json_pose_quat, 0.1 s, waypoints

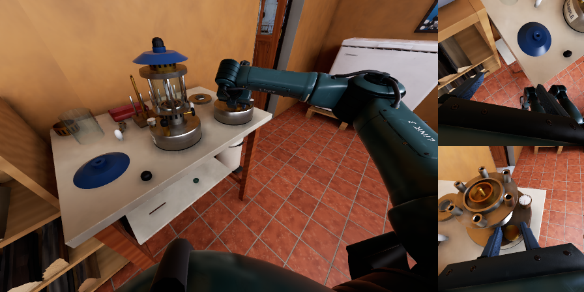R 640 -224 88, 59 -39 -70, -55 -83 0, 39. L 320 379 146, 41 -11 -91, -26 -97 0, 110. Base. Camera 112 -20 341, 75 -18 -64, -23 -97 0
{"right": {"position": [0.640, -0.224, 0.088], "rotation": [0.111, 0.883, -0.266, 0.370], "gripper": 0.039}, "left": {"position": [0.320, 0.379, 0.146], "rotation": [0.029, 0.968, -0.129, 0.214], "gripper": 0.110}, "base": [0.000, 0.000, 0.000]}

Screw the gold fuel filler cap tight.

{"right": {"rotation": [0.070, 0.906, -0.167, 0.383]}, "left": {"rotation": [0.028, 0.968, -0.130, 0.214]}, "base": [0.000, 0.000, -0.001]}
